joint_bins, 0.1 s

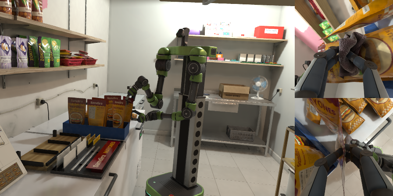R joints -23 5 133 -28 -99 170, 470 -175 1079, 7 -42 -91, -99 -17 0, 0, tips 0 -7 147, 12 5 147, -12 6 148. L joints -67 -2 84 -77 -56 58, 441 -195 978, 82 -48 33, 51 32 -80, 0, tips 0 11 145, 12 -8 148, -12 -6 147. Torso joints 680. Base. Camera 1457 1576 1477, -55 -82 -17, -83 55 6

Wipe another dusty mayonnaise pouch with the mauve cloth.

128 128 128 128 128 128 0 128 128 128 128 128 128 128 128 128 129 128 119 121 131 138 0 128 128 128 128 128 128 128 128 128 128 128 128 128
